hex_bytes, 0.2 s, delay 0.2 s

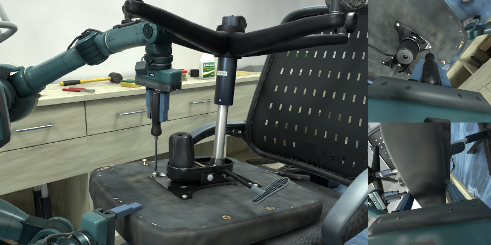R -108 379 686, 61 9 79, -8 100 -5, 73. L -69 180 885, -5 99 12, -81 -11 57, 30. Camera 988, 0 22 98, 100 1 0

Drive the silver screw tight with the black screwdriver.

8008008008008008006E6808805800808808298FFC
